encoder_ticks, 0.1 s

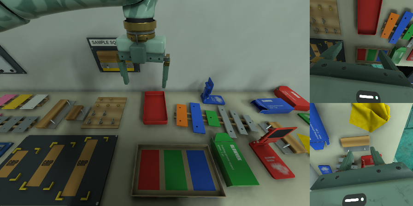R joints 148 94 -115 101 -143 140 -147, 396 -547 955, -1 0 -100, -98 -18 1, 52. L joints 134 16 -94 90 157 -116 104, 486 35 1056, 0 0 -100, -15 -99 0, 110. Torso joints 202. Base. Camera 210 1 1237, 71 1 -71, 1 -100 0
3734,3118,736,3198,419,3642,379,52,3571,2235,982,3071,3831,726,3229,110,202,0,0,2048

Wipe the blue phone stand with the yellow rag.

3705,3160,755,3104,366,3620,485,52,3571,2235,981,3070,3831,725,3228,110,202,0,0,2048
